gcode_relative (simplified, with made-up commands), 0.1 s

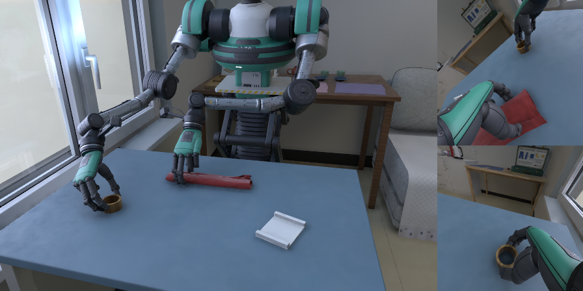R 685 -240 24, 1 48 -88, 100 -1 1, 45, tips 15 15 124, 24 75 125, 6 75 125, -10 40 58, -21 40 53. L 490 -107 18, -1 1 -100, -100 -4 1, 59, tips 15 -10 124, 23 -84 125, 6 -84 125, -10 -40 66, -21 -39 60. Base. Camera 1291 264 478, -88 -29 -39, -30 95 -3

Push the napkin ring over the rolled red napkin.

T1 G91 G1 X0.0 Y0.0 Z0.0 A0.0 B0.0 C0.0 S30.4
T1 M100 (ring) -0.4 0.8 -0.9
T1 M100 (little) -0.3 0.8 -1.0
T2 G91 G1 X0.1 Y0.4 Z-1.5 A0.0 B0.0 C0.0 S59.0
